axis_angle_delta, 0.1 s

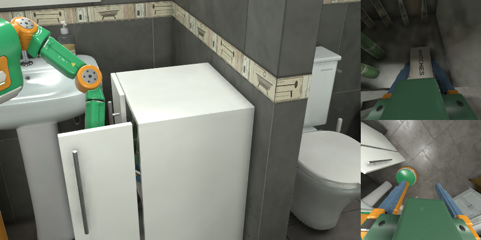R 347 -253 1098, 0 0 -100, 0 -100 0, 80. L 428 274 683, 50 54 -68, 73 -68 -1, 57. Camera 997 -604 1456, -42 78 -47, 88 47 0

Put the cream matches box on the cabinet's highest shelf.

right position: 0.0 0.0 0.0
left position: 0.5 0.4 -0.8; rotation: 0.00 -1.00 0.03 0.5; gripper: 5.5
